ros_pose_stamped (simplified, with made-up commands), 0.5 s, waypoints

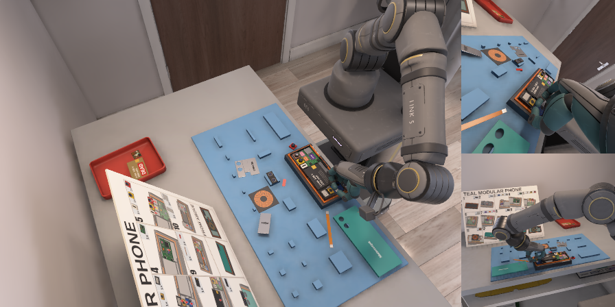R 342 285 848, 12 -5 -99, 0 -100 5, 0, tips 15 31 91, 15 47 92, 6 38 53. Base. Camera 684 509 1490, -23 -54 -81, -89 45 -4
pose: {position: {x: 0.3416, y: 0.2853, z: 0.8477}, orientation: {x: 0.998, y: 0.001, z: 0.059, w: 0.024}}
gripper: {position: 0.0000}
thumb: {thumb_x: 0.0148, thumb_y: 0.0306, thumb_z: 0.0908}
index: {index_x: 0.0153, index_y: 0.0467, index_z: 0.0925}
middle: {middle_x: 0.0055, middle_y: 0.0376, middle_z: 0.0528}
base: {forward: 0.0000, left: 0.0000, turn_left: 0.000}

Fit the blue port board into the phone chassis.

pose: {position: {x: 0.3411, y: 0.2846, z: 0.8480}, orientation: {x: 0.997, y: -0.001, z: 0.079, w: 0.005}}
thumb: {thumb_x: 0.0148, thumb_y: 0.0316, thumb_z: 0.0908}
index: {index_x: 0.0154, index_y: 0.0457, index_z: 0.0925}
middle: {middle_x: 0.0055, middle_y: 0.0377, middle_z: 0.0527}
base: {forward: 0.0001, left: -0.0001, turn_left: 0.000}
